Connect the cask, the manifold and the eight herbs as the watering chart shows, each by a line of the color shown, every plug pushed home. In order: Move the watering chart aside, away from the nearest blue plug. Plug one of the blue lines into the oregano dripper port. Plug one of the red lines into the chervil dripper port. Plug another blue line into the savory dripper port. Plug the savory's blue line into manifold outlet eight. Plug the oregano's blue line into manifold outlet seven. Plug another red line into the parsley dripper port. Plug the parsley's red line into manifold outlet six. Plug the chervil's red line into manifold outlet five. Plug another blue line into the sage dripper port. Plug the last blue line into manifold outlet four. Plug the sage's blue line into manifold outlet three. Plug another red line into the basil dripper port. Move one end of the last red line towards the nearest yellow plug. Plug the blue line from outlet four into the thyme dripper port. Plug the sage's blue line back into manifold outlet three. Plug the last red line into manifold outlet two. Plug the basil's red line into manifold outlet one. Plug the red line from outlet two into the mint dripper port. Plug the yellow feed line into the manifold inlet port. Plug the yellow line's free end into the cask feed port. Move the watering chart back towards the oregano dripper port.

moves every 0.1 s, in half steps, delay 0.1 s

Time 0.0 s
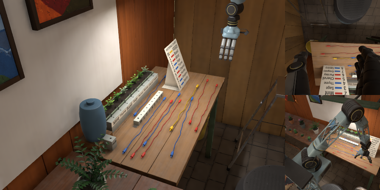C531 R632671654500600500455500411152t500408676i530590678m500590678r470590678e661495621

hold
B505500500
B518500500
B534500500
B547500500
B552500499
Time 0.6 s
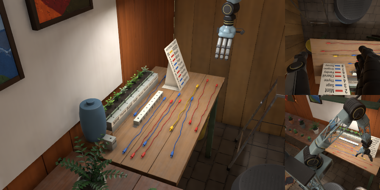C531 R624671658499600500455500411152t500408676i530590678m500590678r470590678e655495624

B549500499
B538500500
B522500500
hold
hold
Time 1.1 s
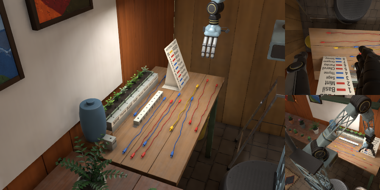C531 R607672667500600500455500411152t500408676i530590678m500590678r470590678e636495634

hold
hold
hold
hold
hold
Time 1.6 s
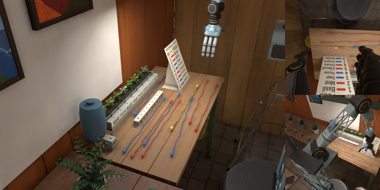C531 R607671667500600500455500411152t500408676i530590678m500590678r470590678e636495634

hold
hold
Re503502497
R500498500
Re507502492
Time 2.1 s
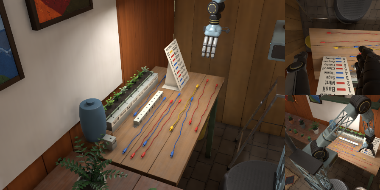C531 R607672667500600500455500411152t500408676i530590678m500590678r470590678e636495634

Re507504492
Re509506490
Re512506489
Re512508487
Re513508485
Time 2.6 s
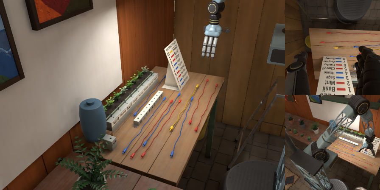C531 R607671667500600500455500411152t500408676i530590678m500590678r470590678e638496632

Re513508485
Re515510484
Re516510482
Re516512480
Re517514478
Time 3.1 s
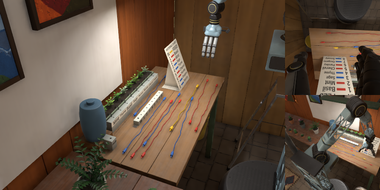C531 R607671667499600500455500411152t500408676i530590678m500590678r470590678e642498627

Re519516478
Re519516477
Re519518477
Re518518474
Re518520474
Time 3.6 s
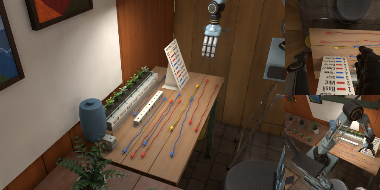C531 R607671667499600500455500411152t500408676i530590678m500590678r470590678e646502621

Re518520474
Re518520474
R500498500e518522474
Re518522474
Re516524473
